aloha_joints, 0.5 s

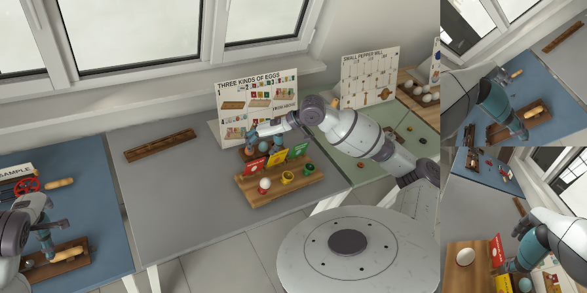R joints 107 64 -57 115 93 -68 -8, 689 -223 176, 4 2 -100, 55 83 4, 61, tips 21 17 153, 30 99 155, 6 99 155. L joints 49 71 25 122 74 -98 23, 580 507 261, 0 0 -100, -100 0 0, 119, tips 21 14 152, 30 -130 154, 6 -130 154. Torso joints 277. Base. Camera 110 311 1022, 57 -34 -75, -41 -91 10
[0.852, 1.233, 0.428, 2.133, 1.297, -1.714, 0.401, 1.00, 0.021, 0.014, 0.152, 0.030, -0.130, 0.154, 0.006, -0.130, 0.154, 1.868, 1.122, -1.002, 2.013, 1.629, -1.187, -0.145, 0.51, 0.021, 0.017, 0.153, 0.030, 0.099, 0.155, 0.006, 0.099, 0.155, 0.277, 0.000, 0.000, 0.000]

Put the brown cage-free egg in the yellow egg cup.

[0.851, 1.232, 0.428, 2.133, 1.297, -1.714, 0.401, 1.00, 0.021, 0.013, 0.152, 0.030, -0.130, 0.154, 0.006, -0.130, 0.154, 1.843, 1.037, -1.029, 1.843, 1.545, -1.177, -0.162, 0.52, 0.021, 0.017, 0.153, 0.030, 0.098, 0.155, 0.006, 0.099, 0.155, 0.277, 0.000, 0.000, 0.000]
